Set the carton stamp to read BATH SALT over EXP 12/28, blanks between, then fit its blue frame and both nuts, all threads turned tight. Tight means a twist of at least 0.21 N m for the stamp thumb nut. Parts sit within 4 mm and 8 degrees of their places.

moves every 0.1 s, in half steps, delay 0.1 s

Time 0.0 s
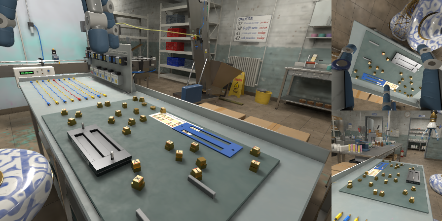C520 R471498313500600500436500577142t500418647i571541647m429541647e397453284

hold
R500496500
R500482500e500482500
R500466500e500464500
R500452500e500454500
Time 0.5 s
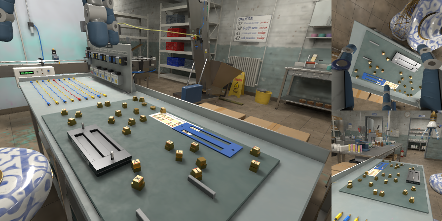C520 R471494313500600500436500577142t500418647i571541647m429541647e397449284

R500444500e502454504
R500448500e500456503
R500456500e500456500
R500460500e501456499
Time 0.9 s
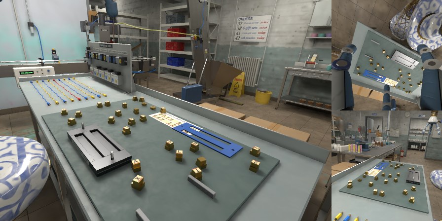C520 R471484313500600500436500577142t500418647i571541647m429541647e397440285

R500456500e500456500
R500456500e500456500
R500466500e500458497
R500482500e498472496
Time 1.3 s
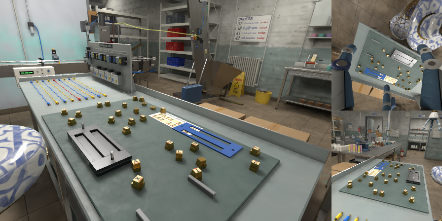C520 R471475313500600500436500577142t500418647i571541647m429541647e397431284

R500496500
hold
hold
hold
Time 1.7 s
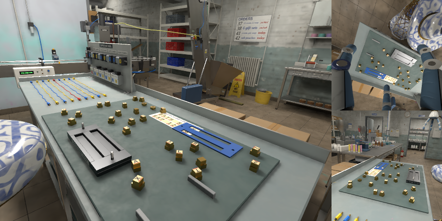C520 R471475313500600500436500577142t500418647i571541647m429541647e397430284

R500502511500498500500t500502500i499499500m501499500
R501506528500496500500t500507500i494497500m506497500
R500512558500490500500t500512500i490494500m510494500
R496518582500486500500t500511500i490495500m510495500
R485528608499484499500t500509499i491495499m509495499
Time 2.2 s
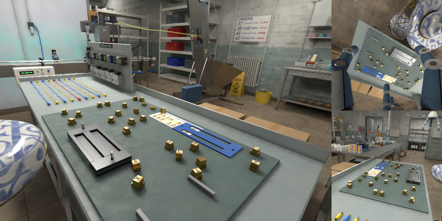C520 R471477322500600500432500573128t500428647i563536647m437536647e399428288

R476536624499482499500t500506500i491495500m509495500
R463542628500480500500t500505500i491494500m509494500
R453548627501480499500t500505500i490494500m510494500
R440558617501480499500t500507500i490494500m510494500
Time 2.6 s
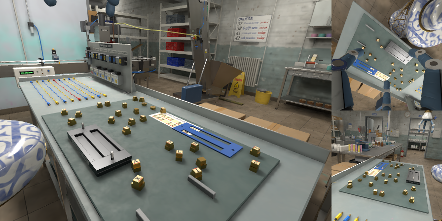C520 R466483343500600498424502565109t500435647i553531647m447531647e401426295

R432566612501480501500t500508500i490494500m510494500
R436572610501480501500t500508500i490494500m510494500
R441580610503480500500t500508500i490494500m510494500
R449588614501478499500t500508500i489494500m511494500
